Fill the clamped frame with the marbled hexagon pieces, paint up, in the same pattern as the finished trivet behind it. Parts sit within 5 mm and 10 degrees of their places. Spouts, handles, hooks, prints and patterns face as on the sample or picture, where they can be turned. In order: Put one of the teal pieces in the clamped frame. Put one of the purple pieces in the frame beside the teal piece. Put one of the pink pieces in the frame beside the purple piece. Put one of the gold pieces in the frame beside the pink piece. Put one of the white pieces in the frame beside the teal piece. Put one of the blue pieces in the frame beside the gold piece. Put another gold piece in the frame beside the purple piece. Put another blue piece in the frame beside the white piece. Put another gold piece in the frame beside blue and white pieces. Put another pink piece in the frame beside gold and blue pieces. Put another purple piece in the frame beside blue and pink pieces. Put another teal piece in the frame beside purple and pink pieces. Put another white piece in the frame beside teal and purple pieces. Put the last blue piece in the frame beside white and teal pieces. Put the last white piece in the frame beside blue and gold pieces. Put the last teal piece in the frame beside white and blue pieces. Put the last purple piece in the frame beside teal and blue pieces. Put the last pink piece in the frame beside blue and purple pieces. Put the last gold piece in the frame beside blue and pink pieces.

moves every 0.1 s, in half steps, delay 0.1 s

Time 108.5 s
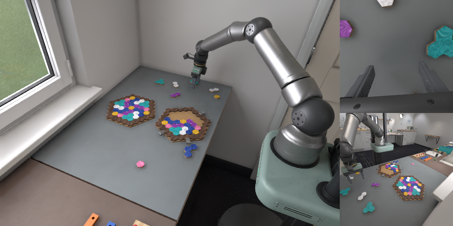C539 R544678551491600503540501592072e590574480

R516508596503500503500
R509514576503500503500
R507516552
R504510528
hold
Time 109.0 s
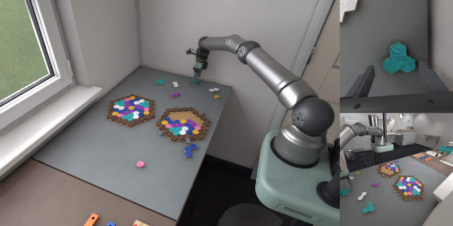C539 R548681570489599504540501592072e589600487

hold
hold
R500510500
R500518500
R500522500
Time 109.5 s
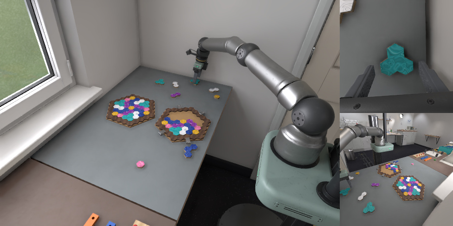C539 R548683571489599504540500592072e589603487

R500520500
R499512501
R499504501
hold
R501500499500500500478
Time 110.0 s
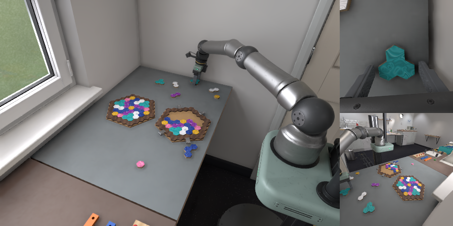C539 R547686571489599504540500592072e589606488

hold
hold
hold
hold
hold
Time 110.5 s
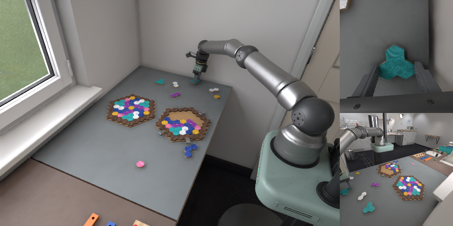C539 R548686571489599504540500592059e589605488

R500478500
R500458497500504500500
R497456476500516500500
R495472449500530500500
R493482424500544500500
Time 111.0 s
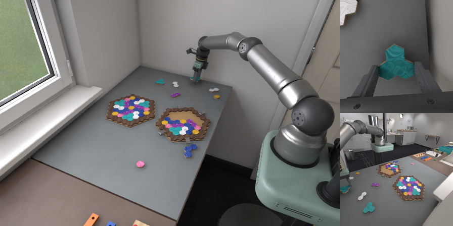C539 R547679567490599506547500588059e590596487

R494490408500554500500
R494496400500558500500
R496500397497560500500
R496502397497560500500
R495502398499560499500
